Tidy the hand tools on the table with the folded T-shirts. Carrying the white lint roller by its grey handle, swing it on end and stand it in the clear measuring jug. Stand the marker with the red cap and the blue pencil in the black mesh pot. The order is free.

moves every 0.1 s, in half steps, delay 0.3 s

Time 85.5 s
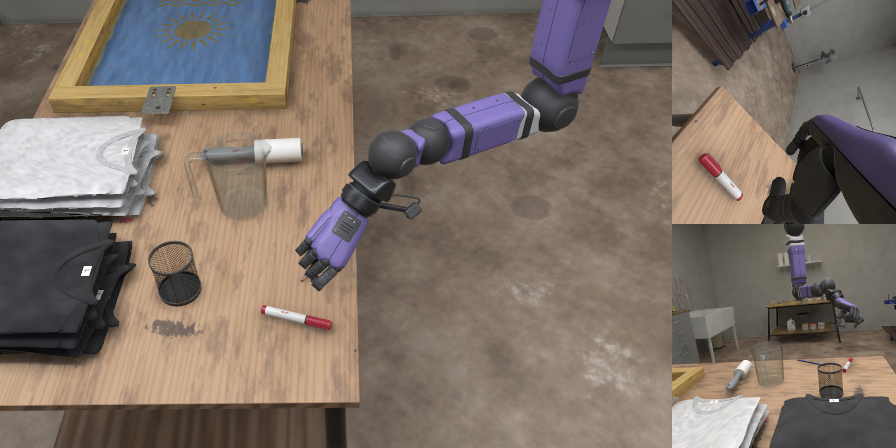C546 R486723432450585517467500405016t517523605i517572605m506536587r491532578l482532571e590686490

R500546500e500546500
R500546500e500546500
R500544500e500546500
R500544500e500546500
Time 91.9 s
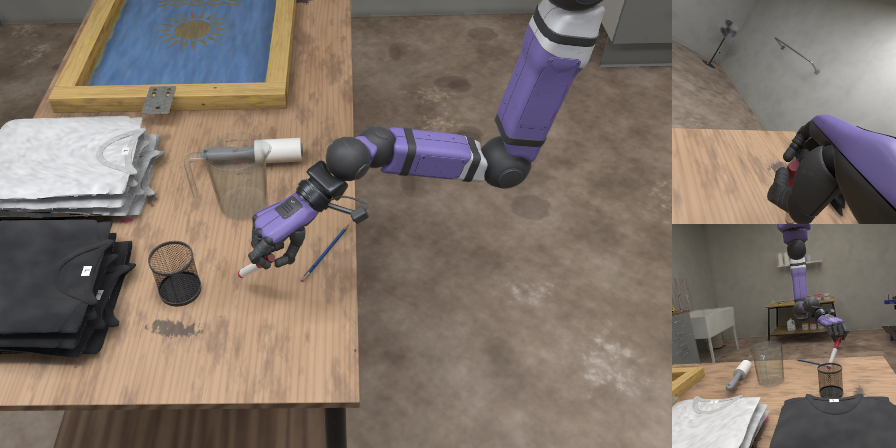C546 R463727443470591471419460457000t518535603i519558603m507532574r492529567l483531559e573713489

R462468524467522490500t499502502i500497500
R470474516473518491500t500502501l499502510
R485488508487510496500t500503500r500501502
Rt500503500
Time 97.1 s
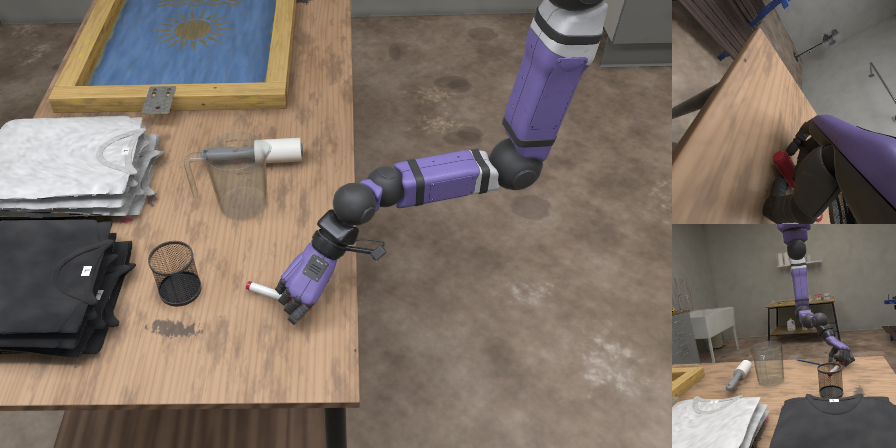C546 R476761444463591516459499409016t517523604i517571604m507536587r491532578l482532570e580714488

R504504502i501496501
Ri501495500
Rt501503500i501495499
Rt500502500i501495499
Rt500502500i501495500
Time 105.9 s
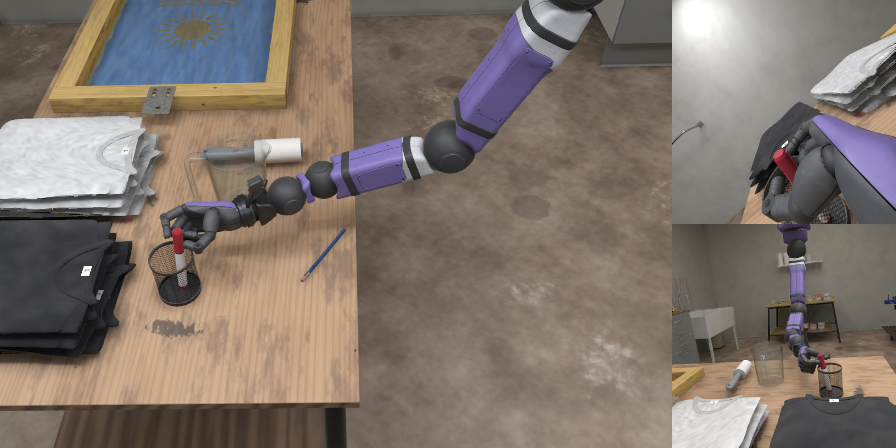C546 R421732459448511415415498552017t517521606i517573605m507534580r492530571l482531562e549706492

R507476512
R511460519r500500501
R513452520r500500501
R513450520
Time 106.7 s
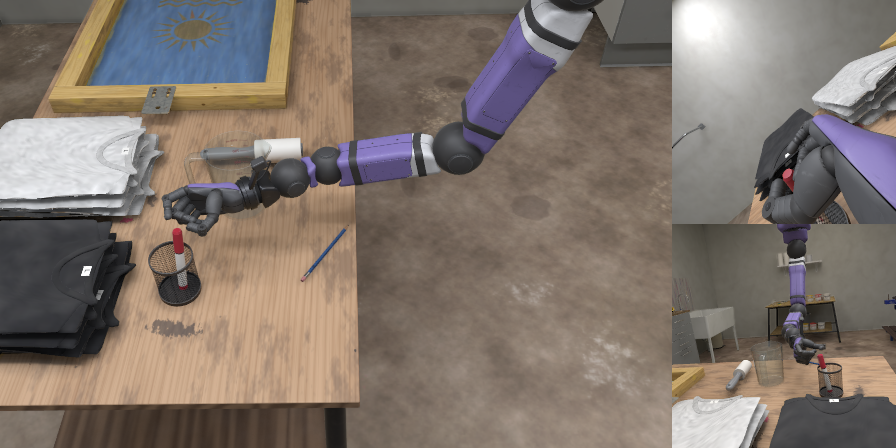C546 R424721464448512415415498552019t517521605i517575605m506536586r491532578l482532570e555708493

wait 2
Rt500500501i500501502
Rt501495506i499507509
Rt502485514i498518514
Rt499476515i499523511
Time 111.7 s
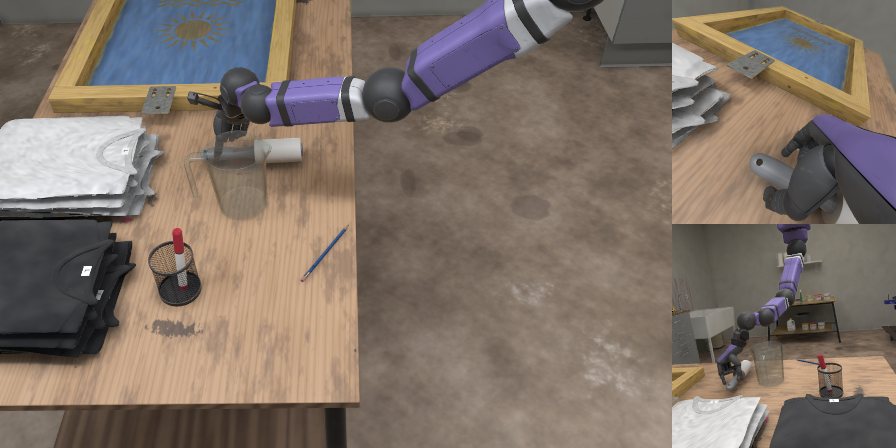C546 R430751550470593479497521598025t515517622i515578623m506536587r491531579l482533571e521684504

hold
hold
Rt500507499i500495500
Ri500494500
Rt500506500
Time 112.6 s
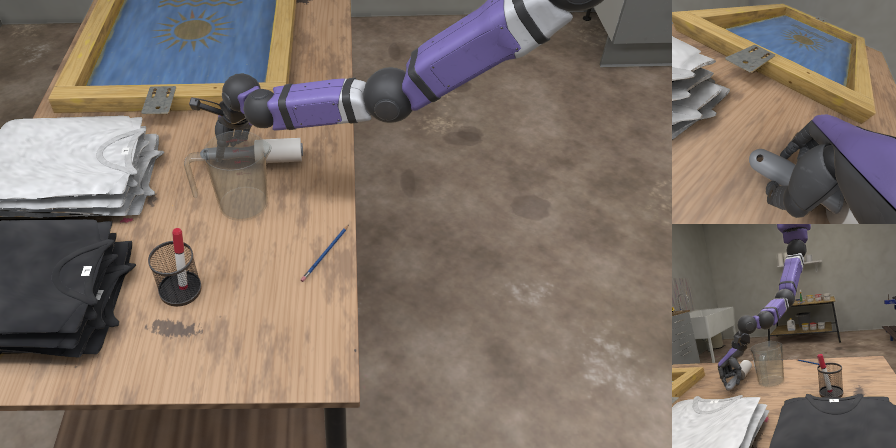C546 R430753550470593479497521598015t515524622i515572623m506536586r491531579l482533571e521685504

Rt500499500i500499500
Rt500504499i500496500m500499499r500500498l501500499
Rt501509497i501491498m500498496r500499496l501499496
Ri501492499l502499496
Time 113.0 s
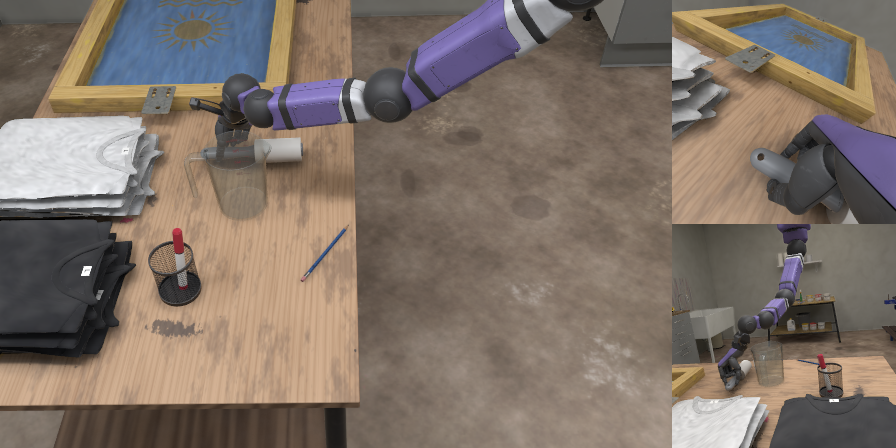C546 R430753550470593479497521598012t515526622i515570623m506536586r491531579l482533571e521685504

R500490500500498500500t501511497i501491498m500498496r500499496l502499496
R502476501i501491499m500498496r500499496l502500496
R506462501500496500500m500498496r500499496l501499496
R507450499502494501500m500499496r500499496l501499496
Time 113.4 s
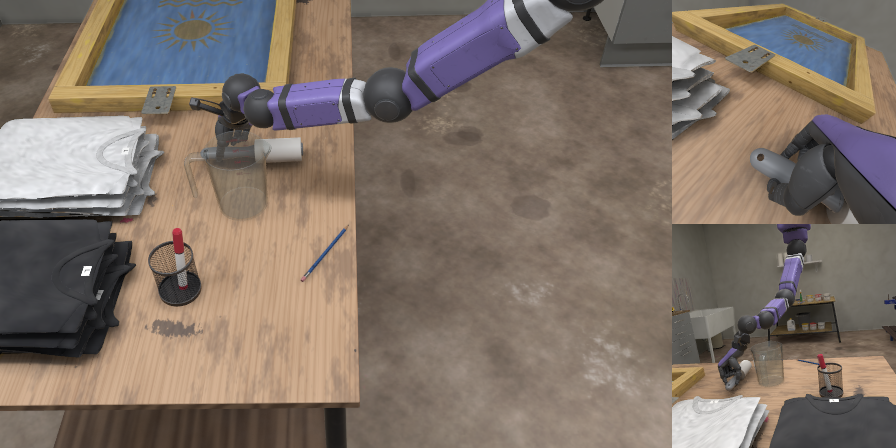C546 R430752550470593479496521598009t515527622i515568623m506534582r492530575l483531566e522685504

R510436498502490501500m500499496r500499496l500499496
R511422501504488502500m500499496r500499496
R513410500505488503500m500499496r500499496l500500498
R516406499505486507500m500499496r500499496l501501498
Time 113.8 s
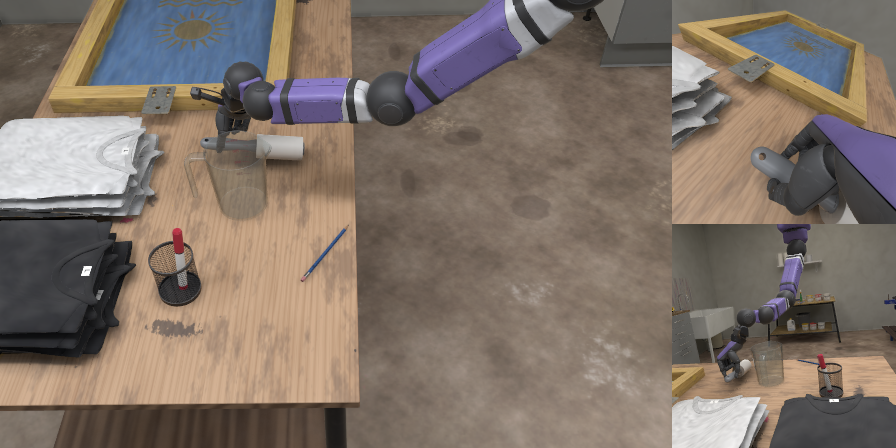C546 R432741550470593479491520598008t515527622i515569623m507533577r492529570l483530560e523687503

R513418495505486518500
R515438496502490528500m500500497r500500497l500501499
R515458496500492536500
R512466499499492538500
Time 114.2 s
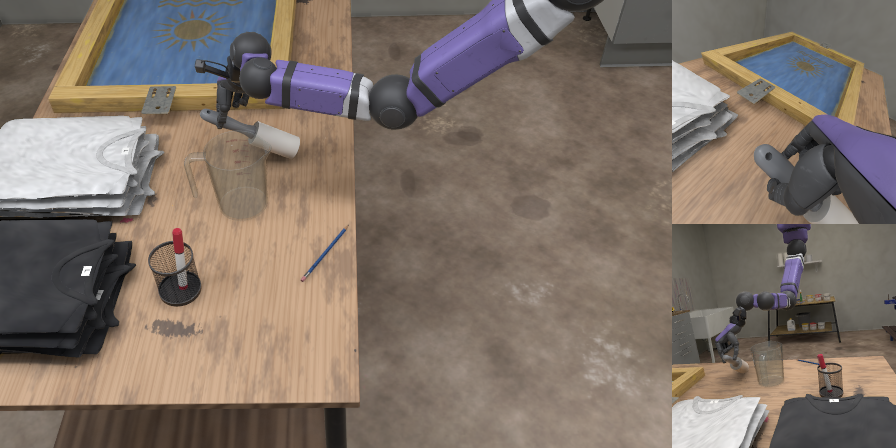C546 R434724549464591479481515597008t515527622i515569623m507532573r492528567l484531557e525689502

R512480499498494532500m500501498r500501497
R508486497497496525500
R504488497498496521500
R503488499498496521500
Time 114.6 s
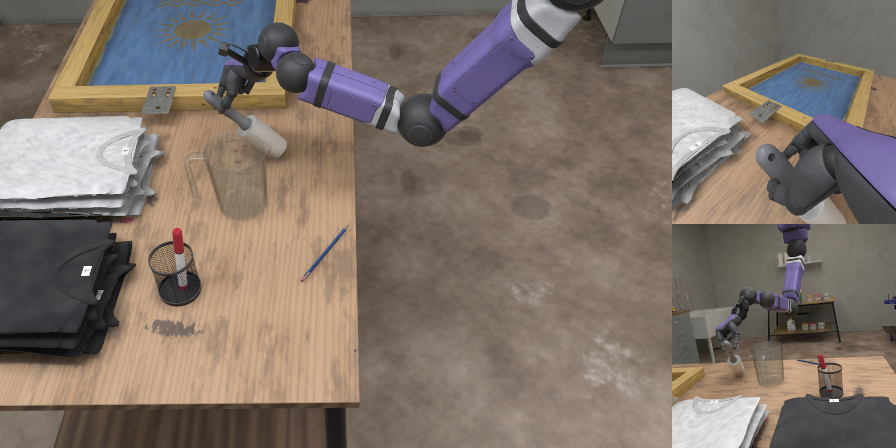C546 R436717549445580476474511596008t515527622i515569623m507532570r492529565l483531557e541701503

R504484500498494528500
R508474502497492534500
R510462503495490538500
R505450503492490539500
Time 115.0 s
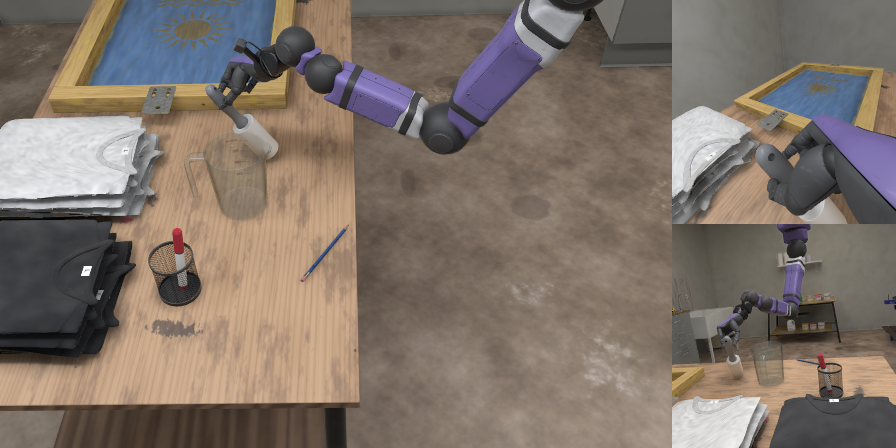C546 R436715549435572474470508595008t515527622i515569623m507533570r492529564l483531557e551705504

R503430504492488539500
R504412502494488535500
R504398497495488529500
R503394490495488520500
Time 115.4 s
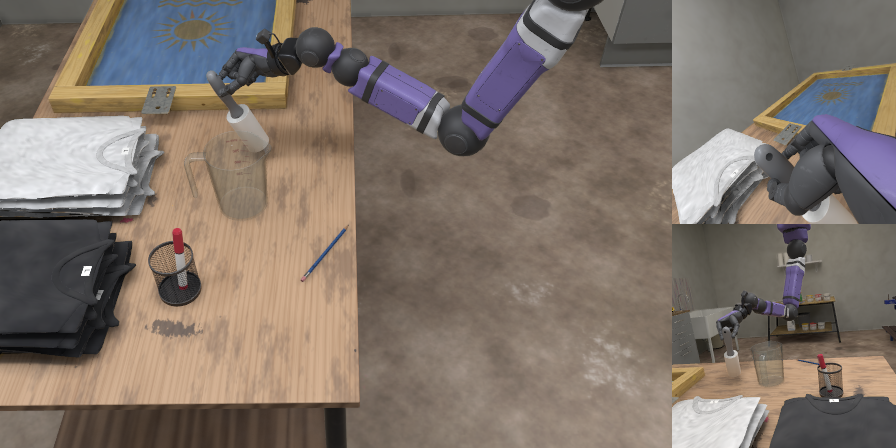C546 R437702549420549465461503592008t515527622i515569623m507533570r492529564l483531557e559708507

R505394476497486512500
R509402460499486506500
R514422440499488502500
R516446426500490500500
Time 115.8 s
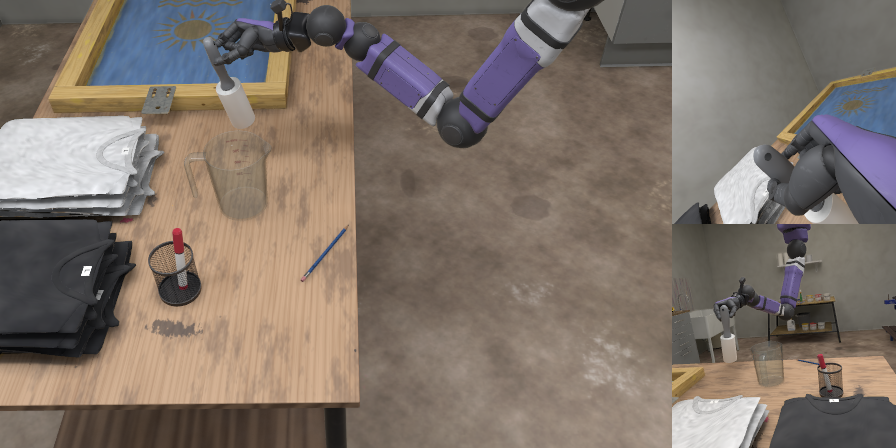C546 R438680545418538457454500589008t515527622i515569623m507533570r492529564l483531557e556706513

R516468421500490500500
R515484425500490500500
R513494433500492500500
R512498439500492500500
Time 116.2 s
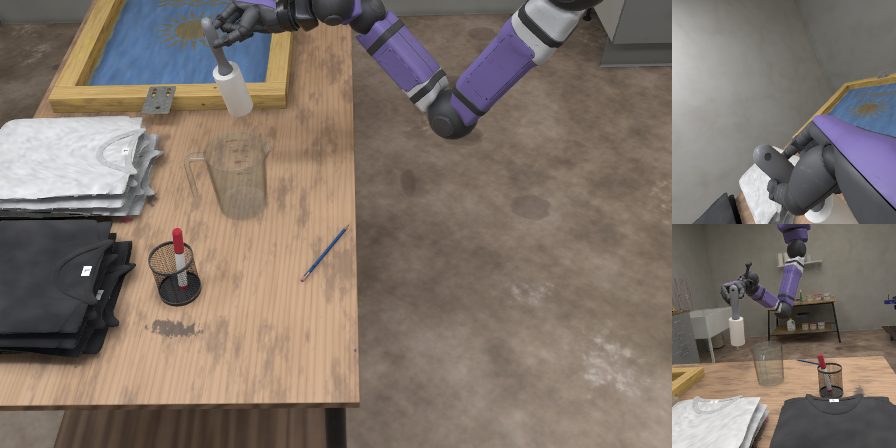C546 R441671533420537452449500586008t515527622i515569623m507533570r492529564l483531557e553704514

R509500449
R509500460500494500500
R507502468
R505500476500496500500
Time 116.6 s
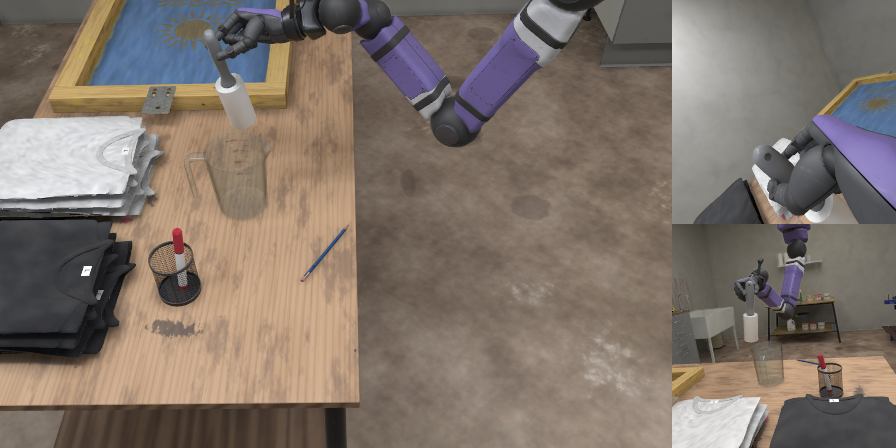C546 R444670520423537449445500583008t515527622i515569623m507533570r492529564l483531557e555706510

R503502486
hold
R500500500
hold
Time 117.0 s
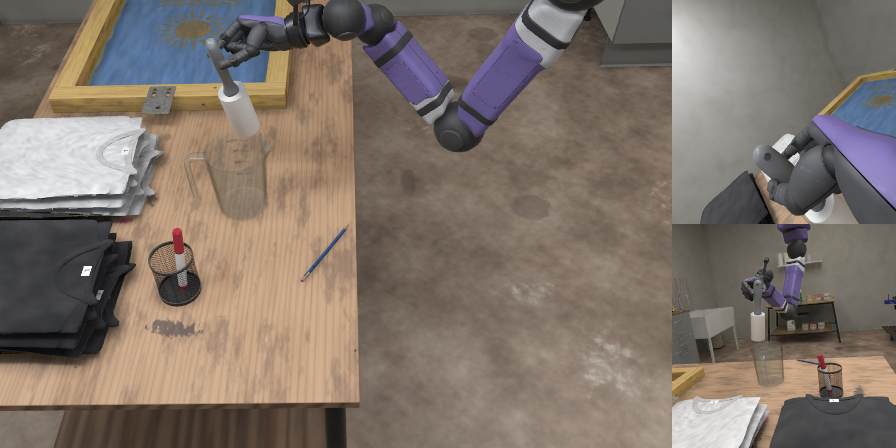C546 R445670515424537447443500582008t515527622i515569623m507533570r492529564l483531557e556707508

hold
R493500492
R484502483
R476508472499500502500
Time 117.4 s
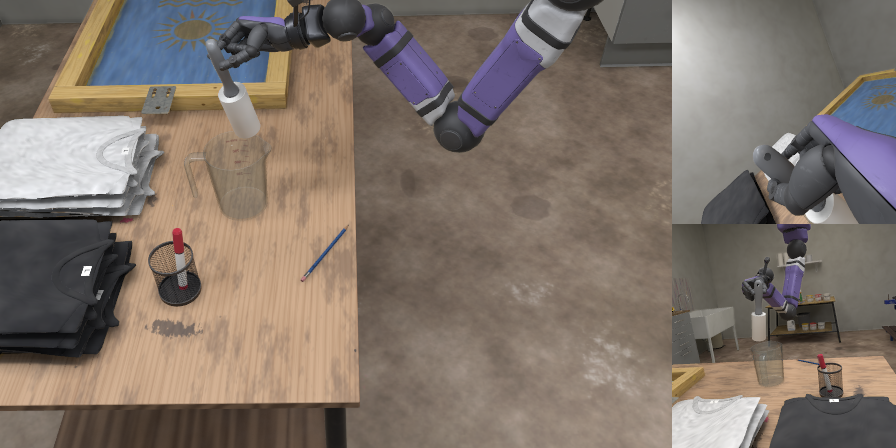C546 R445670515424537447443500582008t515527622i515569623m507533570r492529564l483531557e556707508

R474516472497500501500
R482534478497500501500
R489552490
R500572500498502504500
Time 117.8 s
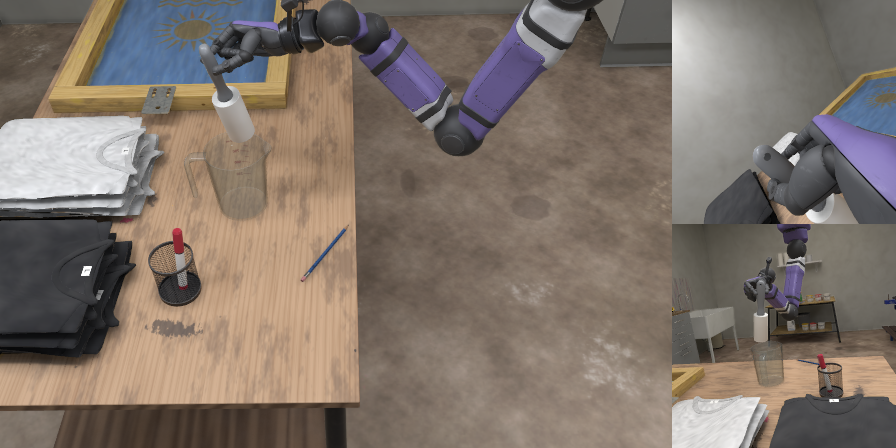C546 R440672510424536446442501582008t515527622i515569623m507533570r492529564l483531557e556708504

R503578504
R506580505496500503500
R504576506496500503500
R504572506
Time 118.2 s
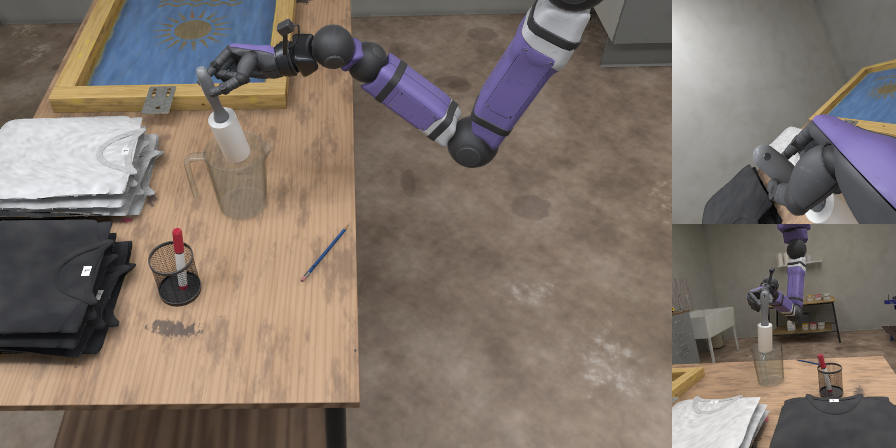C546 R440684509423535446443501582008t515527622i515569623m507533570r492529564l483531557e564711499

R504566502
R502560501
R499552502
R499546502
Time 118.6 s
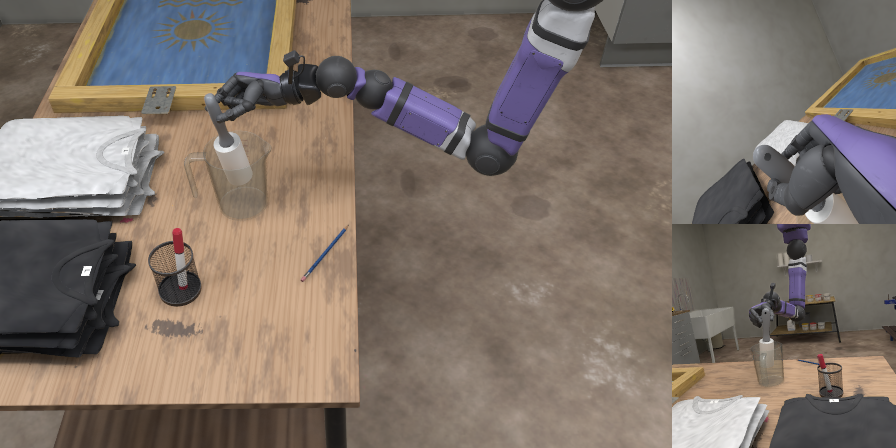C546 R441699510423533445442501582008t515527622i515569623m507533570r492529564l483531557e571713496

R502540501
R502532501t502510498
R500526500
R500520500
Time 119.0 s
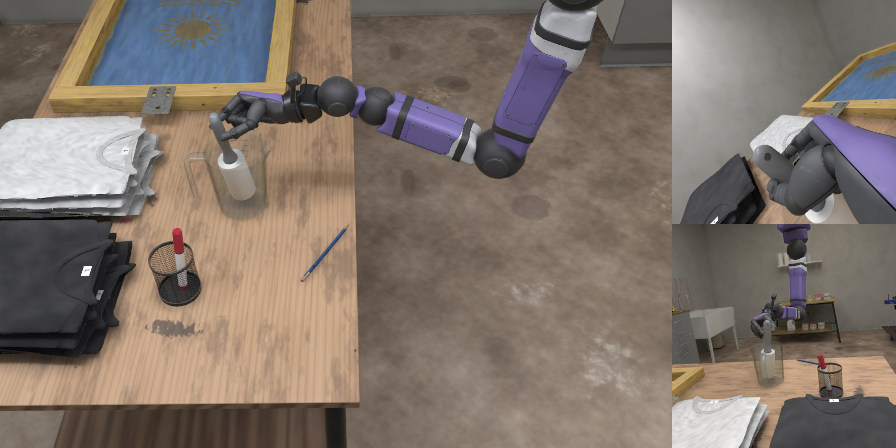C546 R441709511423533445443501582008t515527622i515569623m507533570r492529564l483531557e574713495

R500514500
hold
R500506500
hold
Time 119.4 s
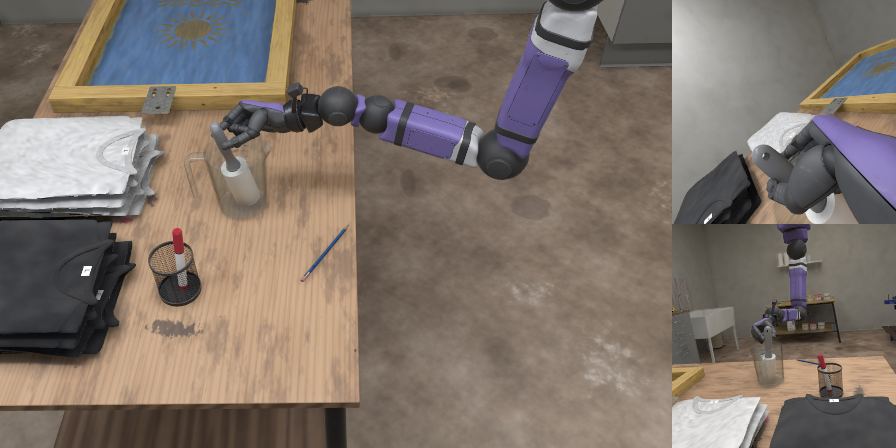C546 R441713511423533445443501582008t517527622i516568623m507533570r492529564l483531557e575714495

hold
hold
Rt499510497
hold
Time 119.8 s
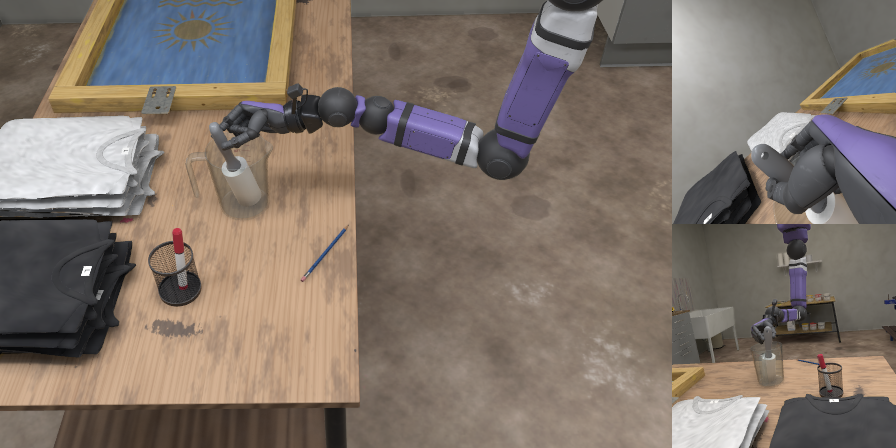C546 R441713511423533446443501582008t517527622i516568623m507533570r492529564l483531557e575714495

hold
R502502501
R502500501t499507498i500493499
Rt500502500i500498500r500500499
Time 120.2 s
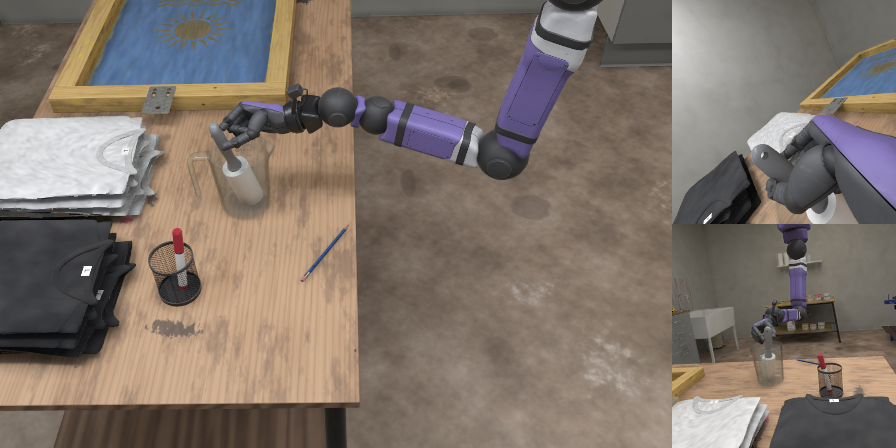C546 R441713511423533446443501582008t517527622i516568623m507533570r492529564l483531557e575714495

Rt500499500i500501500r500500501l501500500
Rt500498500i500502500r499500500l499500500
Rt500497500i500503500r500500499l499500500
Rt500496500i500504500r500500499l500500501
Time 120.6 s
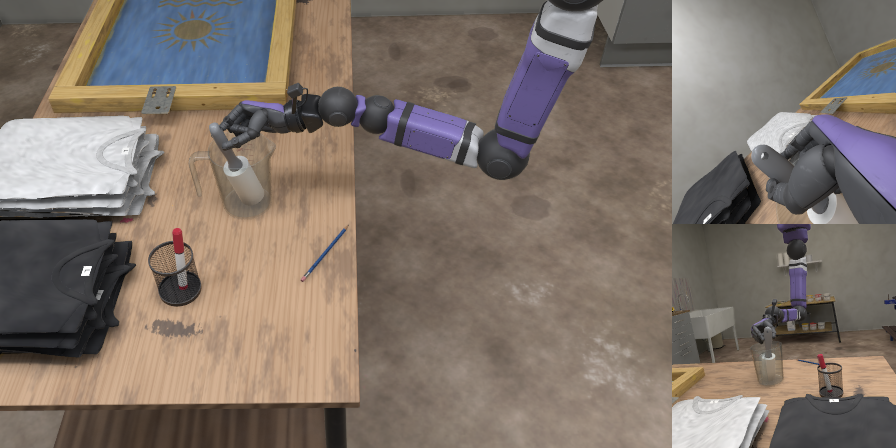C546 R441713511423533445443501582010t516526623i515569623m507533570r492529565l483531556e575714495

Rt500491500i500510500m500500506r500501506l500500502
Rt499492500i500508500m500501506r500501507l500500506
Rm500502508r500501505l500500507
Rm500501505r499502508l500500510
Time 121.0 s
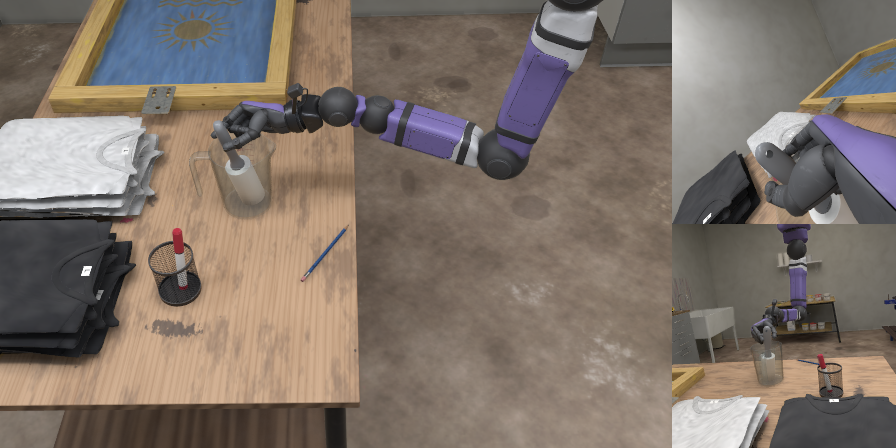C546 R441713511423533445443501582018t516521623i516574623m507533571r492529566l482531557e575714495

R500498500m500500507l500501508
R502490501m500501506r500501503l500500505
R505478503m500501505r500500502l500501502
R509466504r500500501l500501502
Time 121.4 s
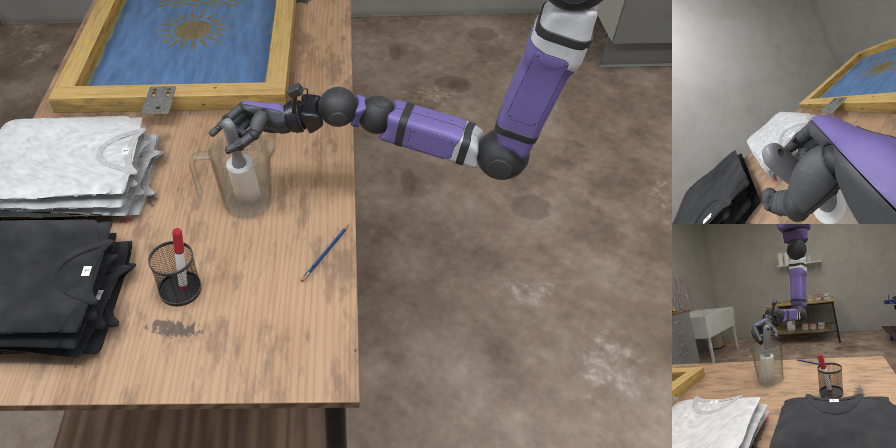C546 R441713511423533445443501582026t516515623i516580623m507534580r491531576l482531567e575714495

R513456506m499501503
R514450507
R514450507m500501502
R513454506m500501501
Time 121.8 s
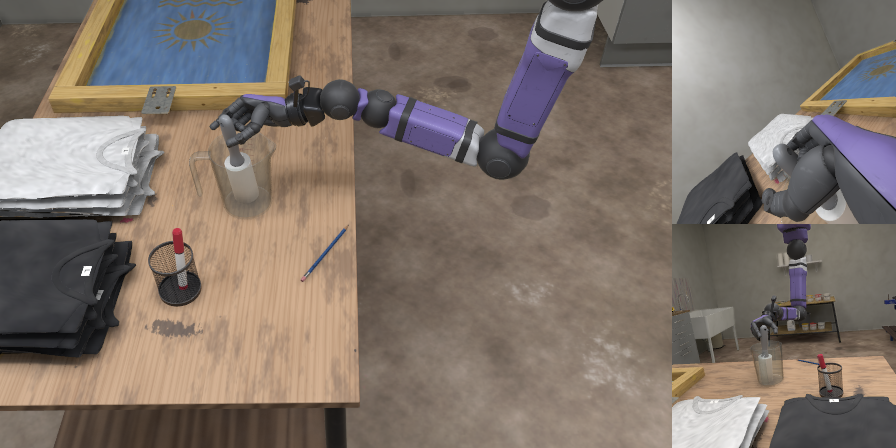C546 R443707512423533446443501582027t516515623i516580623m507535585r491531578l482532570e575714495

R509462504
R505478503
hold
hold
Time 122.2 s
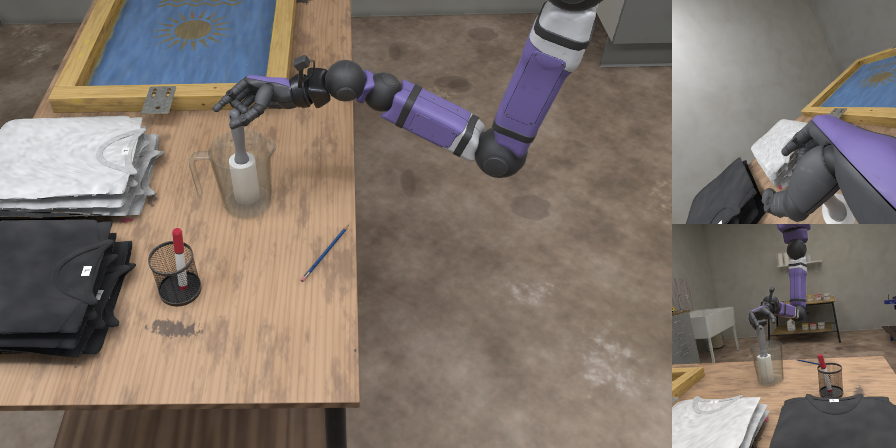C546 R445697513423533446443501582028t516515623i516580623m506536587r491531578l482532570e574713496

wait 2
Rt499498500i499503500
Rt499490501i499511499
Rt500481501i500519497
Rt500480500i500519496
Rt500484498i500513496
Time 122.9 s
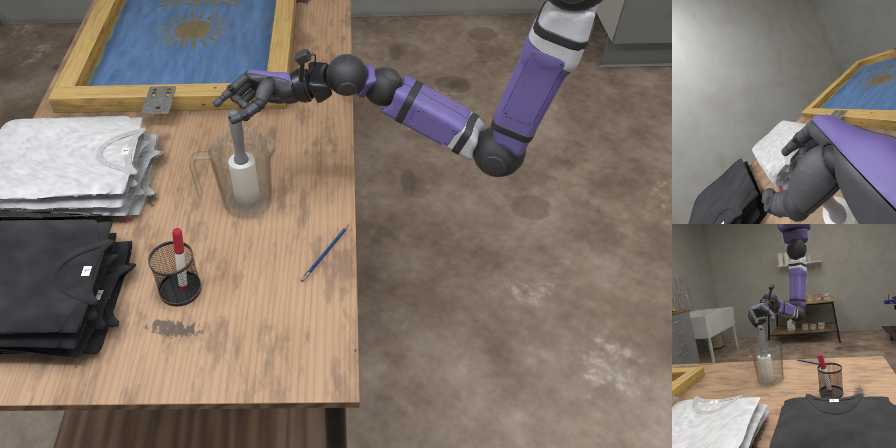C546 R445697513423533445443501582030t515514623i515581623m506536587r491531578l482532570e574713496

Ri500506498
hold
Rt500499500
R501502498t500505500i500497501
